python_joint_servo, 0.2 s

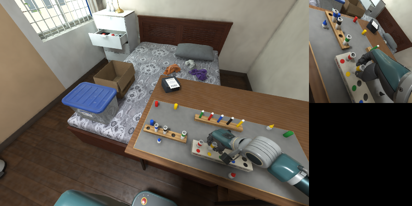R joints 31 72 -55 126 51 -46 21, 424 -183 877, 0 -1 -100, 81 58 0, 13, tips 15 31 125, 24 59 125, 6 60 126, -10 42 56, -22 42 51. Torso joints 726. Base. Camera 127 19 1445, 63 20 -75, 31 -95 0
arm.servo_j([0.542, 1.258, -0.961, 2.199, 0.895, -0.811, 0.358])
arm.gripper.move(0.013)
arm.move_thumb(0.015, 0.031, 0.125)
arm.move_index(0.024, 0.059, 0.125)
arm.move_middle(0.006, 0.060, 0.126)
arm.move_ring(-0.010, 0.042, 0.056)
arm.move_little(-0.022, 0.042, 0.051)
torso.move(0.726)
base.move(0.000, 0.000, 0.000)

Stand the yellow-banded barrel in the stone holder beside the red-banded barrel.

arm.servo_j([0.515, 1.237, -0.972, 2.173, 0.856, -0.787, 0.361])
arm.gripper.move(0.000)
arm.move_thumb(0.016, 0.041, 0.122)
arm.move_index(0.023, 0.054, 0.124)
arm.move_middle(0.006, 0.055, 0.124)
arm.move_ring(-0.011, 0.042, 0.056)
arm.move_little(-0.021, 0.042, 0.051)
